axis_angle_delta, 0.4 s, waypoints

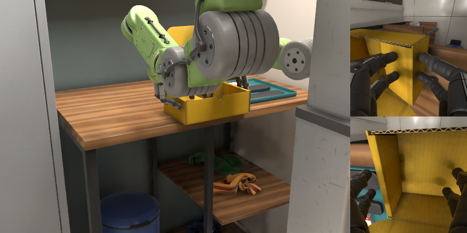R 529 -139 848, 7 -19 -98, -1 98 -19, 126, tips 19 -66 147, 18 76 145, -18 67 147, -18 -67 147. L 486 44 870, 8 -51 -86, 2 86 -51, 32, tips 19 23 146, 18 -25 147, -18 -23 147, -18 23 147. Base. Camera -495 560 1183, 85 -43 -32, -45 -89 -1

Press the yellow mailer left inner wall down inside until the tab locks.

right position: 1.2 2.7 4.7; rotation: 1.00 0.01 0.06 7.8; gripper: 12.6; thumb: 0.0 -0.8 0.0; index: 0.0 -0.1 0.1; middle: 0.0 0.7 0.0; ring: 0.0 -0.7 0.0
left position: -0.1 -0.3 -2.7; rotation: 0.99 0.06 0.09 13.6; gripper: 3.0; thumb: 0.0 0.0 0.0; index: 0.0 0.2 0.0; middle: 0.0 0.0 0.0; ring: 0.0 0.0 0.0
base: 0.0 0.0 0.0
